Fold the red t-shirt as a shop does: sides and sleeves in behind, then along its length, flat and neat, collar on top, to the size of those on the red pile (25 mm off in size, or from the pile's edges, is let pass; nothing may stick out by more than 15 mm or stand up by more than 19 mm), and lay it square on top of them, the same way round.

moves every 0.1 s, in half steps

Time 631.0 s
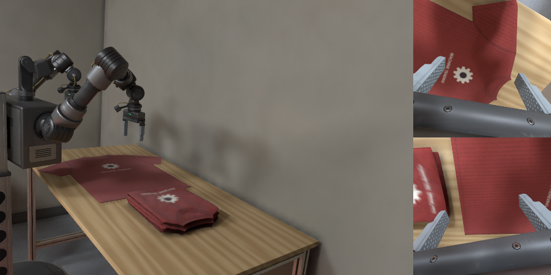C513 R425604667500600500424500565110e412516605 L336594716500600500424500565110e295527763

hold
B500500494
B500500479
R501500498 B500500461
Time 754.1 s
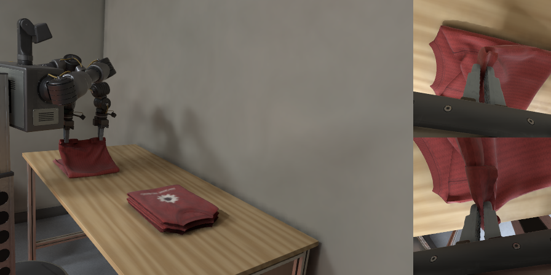C513 R322633728498600503561504421008e373529716 L360633757497600503561504421008e312531771

hold
R500500500 L500500500
hold
hold
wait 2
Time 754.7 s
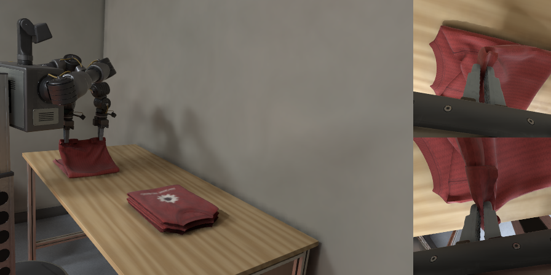C513 R322633728498600503561504421008e374529716 L360633758497600503561504421008e312531771

R498504504 L496504503498500499500
R494510506498500499500 L494510506
R490518510e492526507 L492518511
R490524515498500499500e495542509 L490524515499500497500
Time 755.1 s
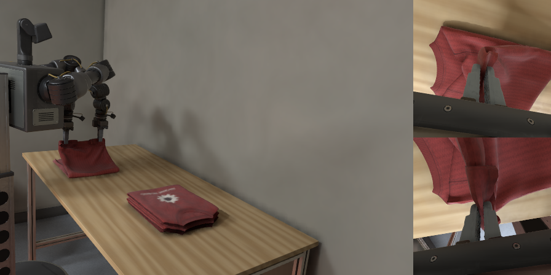C513 R321636729498600502561503421008e372532717 L359636759498600502561503421008e311532772

R486532518498500499500e485548510 L486532518497500496500
R485538519499500497500e481552510 L483538518
R484540521499500497500e486570509 L483540518496500498500
R483540518498500499500e497592505 L485542519e490516510
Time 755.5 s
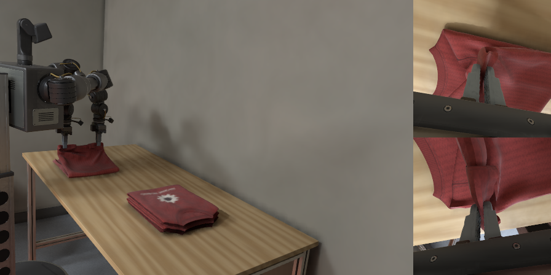C513 R317644734500600500561500421008e370544719 L356644763500600500561500421008e308538776

R486542518e497598501 L486542518499500497500e490526510
R490544515e495594497 L489542517
R488544514e490592493 L487544516
R488544514e489594487 L488542514
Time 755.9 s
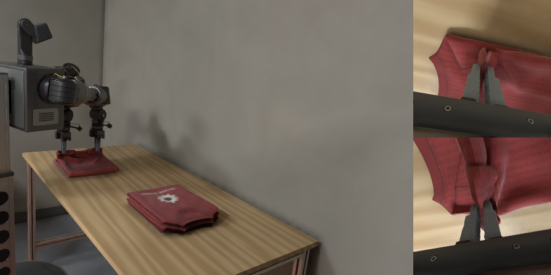C513 R315653737500600500561500421008e369564719 L353653767500600500561499421009e306544778

R490540510e485584485 L490538510e492538507
R494532508e489558487 L494532508e488542510
R497524505e490534493 L496524507e492532507
R498516504e496518495 L497516505
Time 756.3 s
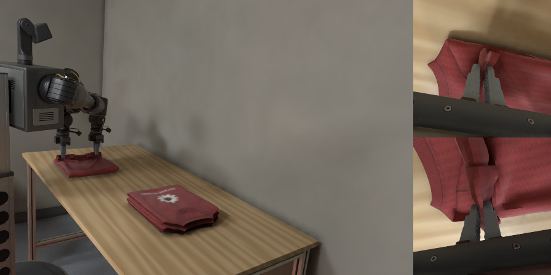C513 R314659738500600500561500421008e367577716 L352659768501600500561499421009e304551780

Re496510498
R500502500
hold
hold
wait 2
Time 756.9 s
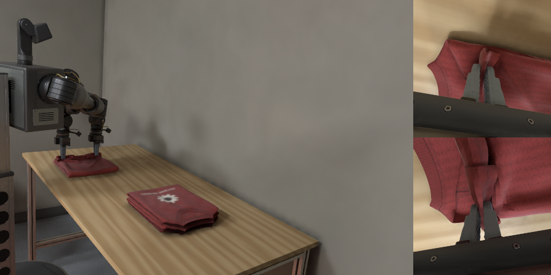C513 R314660739500600500561500421008e367579716 L352660769501600500561499421009e304552780

hold
R496498503500500500516 L497500501501500503515
R495496504502500501500 L496498503503500504500
R495496504504498502500 L496498503504500505500
R496496503504498502540e506492501 L499498502504500505540
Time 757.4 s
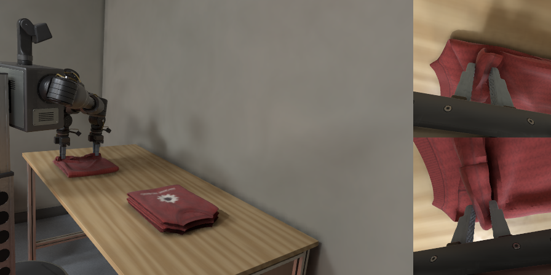C513 R313660739499600501562502421024e367578716 L351660769499600501561502421024e305552779

R496496503504500502540e508486502 L500496500504500505540
R497496501505500503540e510484503 L500496500505500503540
R500496500504500505532e514484503 L498496499504500502532
R500494500e512486502 L498494499504500502500
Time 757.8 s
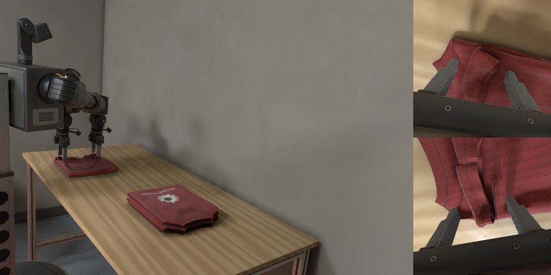C513 R312659740497600504562505421081e369575716 L351659769496600504561506421081e307551778

R500494500504500502500e511488501 L500492500503500504500
R500494500504500502500e511488501 L500494500504500505500
Re508490502 L500496500
R500498500 L500498500
